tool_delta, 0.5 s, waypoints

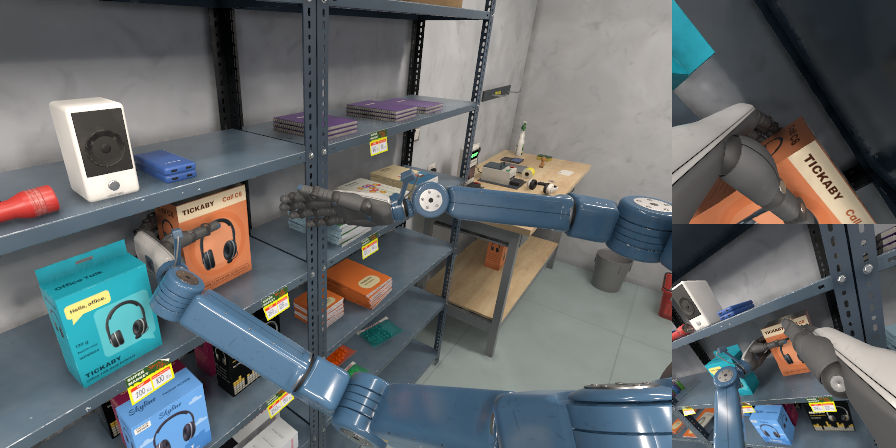R -46 418 805, -70 49 -52, -66 -16 73, 42, tips 79 147 105, 38 204 137, 6 217 145, -25 205 138, -57 175 121. L -378 439 931, 20 -3 98, 98 1 -20, 136, tips 21 16 175, 30 -149 177, 6 -149 178, -18 -150 173, -39 -144 148. Camera 1776, 1 42 91, 100 -1 0

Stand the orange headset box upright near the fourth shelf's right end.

R500500500500500500499t500500500i500500500m500500500r500500501l500500500 L499502502500500500491t500493501i500513501m500509500r500508500l500509505
